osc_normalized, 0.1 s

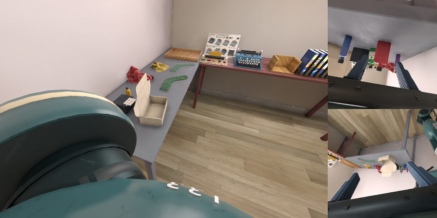R 284 -226 425, 30 67 -68, -92 0 -40, 110. L 70 749 73, 80 22 -56, -26 96 0, 62. Base. Head 46 42. Camera 87 60 588, 52 53 -67, 72 -70 0

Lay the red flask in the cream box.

[0.000, 0.000, 0.000, 0.000, 0.000, 0.000, -1.00, 0.076, 0.013, -0.073, -0.001, 0.000, 0.024, -0.13, 0.000, 0.000, 0.000, 0.000, 0.000]
